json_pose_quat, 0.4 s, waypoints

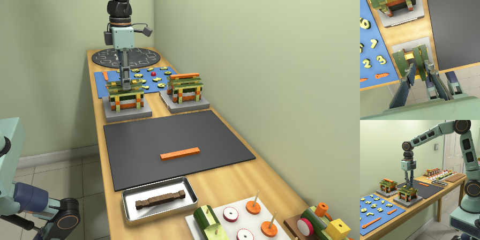R 444 144 121, 0 -1 -100, 2 -100 1, 30. Base. Camera 342 -629 448, 32 79 -53, 94 -35 5
{"arm": {"position": [0.444, 0.144, 0.121], "rotation": [0.004, 1.000, 0.011, 0.000], "gripper": 0.030}, "base": [0.000, 0.000, 0.000]}

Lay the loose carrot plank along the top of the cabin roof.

{"arm": {"position": [0.453, 0.117, 0.138]}}
